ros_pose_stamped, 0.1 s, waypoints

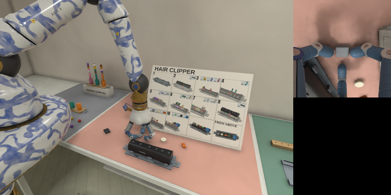R 344 -273 3, 1 0 -100, 71 -71 0, 34, tips 0 -25 132, 21 12 132, -22 13 132. Base. Camera -145 -545 467, 81 40 -44, 43 -90 -2
pose: {position: {x: 0.3443, y: -0.2730, z: 0.0030}, orientation: {x: 0.924, y: 0.382, z: 0.004, w: 0.001}}
gripper: {position: 0.0341}
thumb: {thumb_x: 0.0000, thumb_y: -0.0253, thumb_z: 0.1323}
index: {index_x: 0.0212, index_y: 0.0122, index_z: 0.1321}
middle: {middle_x: -0.0220, middle_y: 0.0126, middle_z: 0.1323}
base: {forward: 0.0000, left: 0.0000, turn_left: 0.000}

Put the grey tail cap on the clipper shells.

pose: {position: {x: 0.3443, y: -0.2728, z: 0.0035}, orientation: {x: 0.926, y: 0.378, z: 0.000, w: 0.003}}
gripper: {position: 0.0265}
thumb: {thumb_x: 0.0000, thumb_y: -0.0216, thumb_z: 0.1318}
index: {index_x: 0.0172, index_y: 0.0102, index_z: 0.1321}
middle: {middle_x: -0.0180, middle_y: 0.0106, middle_z: 0.1323}
base: {forward: -0.0001, left: 0.0003, turn_left: 0.000}
